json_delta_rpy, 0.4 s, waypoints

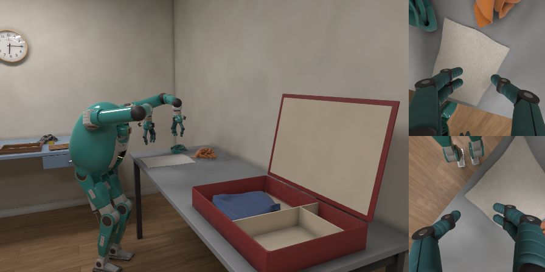R 317 39 183, 2 3 -100, 11 99 3, 59, tips 0 -39 146, 12 37 147, -12 38 146. L 458 252 203, 3 -1 -100, 86 -52 3, 50, tips 0 34 146, 12 -33 147, -12 -33 147. Base. Camera 1177 -1871 608, -23 95 -18, 97 24 0

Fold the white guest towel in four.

{"right": {"position": {"x": -28.8, "y": 43.9, "z": -25.4}, "rotation": {"roll": -0.7, "pitch": 0.6, "yaw": 26.6}, "grip": 0.46, "thumb": {"thumb_x": 0.0, "thumb_y": 1.7, "thumb_z": 0.0}, "index": {"index_x": 0.0, "index_y": -1.1, "index_z": 0.0}, "middle": {"middle_x": 0.0, "middle_y": -1.6, "middle_z": 0.0}}, "left": {"position": {"x": 19.6, "y": 32.8, "z": -20.8}, "rotation": {"roll": 0.6, "pitch": 1.1, "yaw": -11.8}, "grip": 0.41, "thumb": {"thumb_x": 0.0, "thumb_y": 1.6, "thumb_z": 0.0}, "index": {"index_x": 0.0, "index_y": -1.0, "index_z": 0.0}, "middle": {"middle_x": 0.0, "middle_y": -1.6, "middle_z": 0.0}}, "base": {"forward": 0.0, "left": -0.1, "turn_left": 0.0}}
